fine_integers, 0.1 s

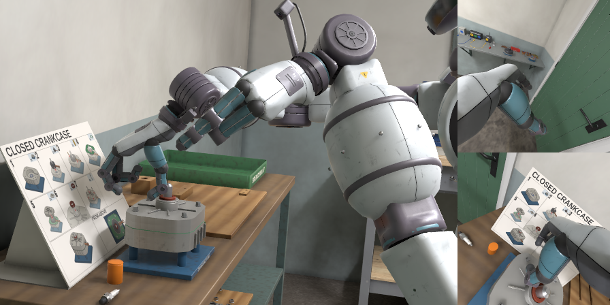R 786 131 1014, -1 0 -100, 98 20 -1, 33, tips 23 20 142, 24 92 137, 9 55 93. L 532 589 1232, 79 5 -61, 9 -100 4, 68, tips 21 2 153, 21 -118 155, 9 -54 93. Base. Camera 272 1553 1380, 21 -96 -17, -97 -23 7
78570,13138,101394,-19862,-24244,31,3307,2312,1972,14225,2436,9183,13681,876,5456,9265,53182,58913,123182,-28084,-1475,-13891,6810,2117,245,15338,2109,-11820,15451,883,-5390,9289,0,0,0

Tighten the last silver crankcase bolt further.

78561,13122,100761,-19891,-24227,18,2332,2407,2709,13336,2576,8241,13572,873,5453,9272,53190,58923,123162,-28084,-1475,-13892,6782,2117,153,15337,2115,-11784,15424,882,-5388,9297,2,2,0
